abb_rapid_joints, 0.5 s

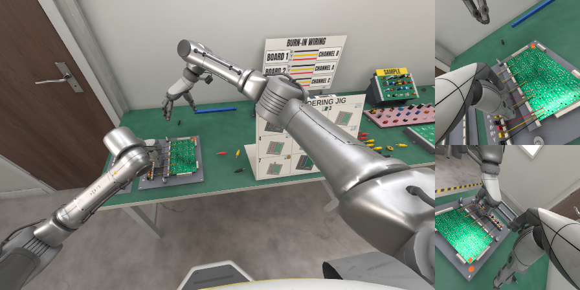R joints 79 17 -53 52 101 -80 -59, 724 55 148, -1 0 -100, -26 97 0, 104, tips 9 -10 133, 25 112 135, 7 113 135, -11 113 131. L joints 26 36 -38 123 26 -91 59, 569 163 30, -13 -12 -98, -99 2 12, 0, tips 19 -44 122, 20 -57 124, 7 -47 73, -11 -45 65. Torso joints 710. Base. Camera 134 -10 596, 65 -10 -75, -15 -99 0
T_ROB_R: MoveAbsJ [79.4,17.2,-52.6,52.5,101.5,-79.9,-59.4], vmax, fine, tool0;
T_ROB_R: g_MoveTo 103.7;
T_ROB_R: Set_thumb [8.7,-10.1,133.0];
T_ROB_R: Set_index [24.9,112.3,134.9];
T_ROB_R: Set_middle [6.5,112.7,135.3];
T_ROB_R: Set_ring [-11.4,113.2,131.3];
T_ROB_L: MoveAbsJ [26.3,36.2,-38.4,122.9,26.3,-90.7,58.6], vmax, fine, tool0;
T_ROB_L: g_MoveTo 0.0;
T_ROB_L: Set_thumb [18.6,-43.9,122.0];
T_ROB_L: Set_index [19.7,-57.1,123.7];
T_ROB_L: Set_middle [6.9,-47.1,72.9];
T_ROB_L: Set_ring [-10.5,-45.0,64.8];
Set_torso [710.2];
Set_base [0.0,0.0,0.0];

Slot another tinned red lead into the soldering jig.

T_ROB_R: Set_thumb [8.8,-9.9,133.1];
T_ROB_R: Set_index [24.9,112.2,134.9];
T_ROB_R: Set_middle [6.5,112.7,135.4];
T_ROB_R: Set_ring [-11.4,113.0,131.4];
T_ROB_L: MoveAbsJ [24.0,36.2,-37.6,122.1,26.0,-87.3,58.4], vmax, fine, tool0;
T_ROB_L: Set_thumb [18.8,-46.3,121.4];
T_ROB_L: Set_index [19.9,-55.4,123.0];
T_ROB_L: Set_middle [6.7,-47.2,72.6];
T_ROB_L: Set_ring [-10.5,-44.9,64.2];
